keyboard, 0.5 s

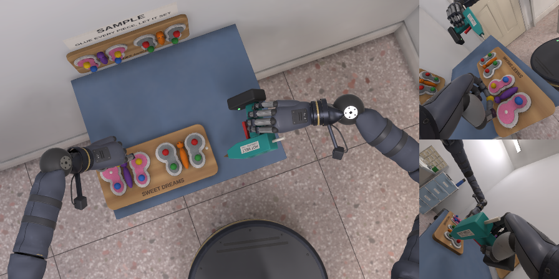R 112 1220 212, -72 69 8, -68 -69 -25, 22, tips 16 26 125, 21 64 125, 5 63 125, -12 61 122, -28 60 109. L -248 1326 130, 0 100 0, -94 0 -34, 2, tips 18 -34 106, 18 -58 108, 6 -45 63, -10 -42 56, -22 -41 52. Base. Camera 2164, 0 99 14, 100 0 0

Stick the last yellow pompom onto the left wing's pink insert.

R> x15 L> a24 f23 s17 x2
